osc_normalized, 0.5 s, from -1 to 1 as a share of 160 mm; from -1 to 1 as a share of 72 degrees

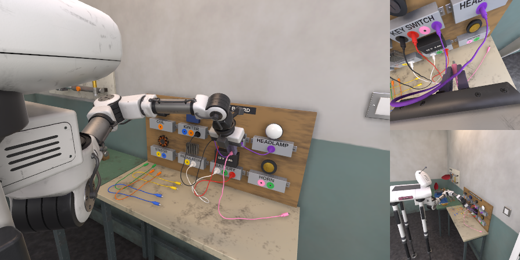R 754 -167 275, 58 -7 -81, -12 -99 0, 12. Base. Camera 84 -361 563, 84 44 -30, 47 -88 3

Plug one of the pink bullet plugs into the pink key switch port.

[0.395, 0.261, 0.133, -0.002, 0.003, 0.073, 1.00, 0.000, 0.000, 0.000]
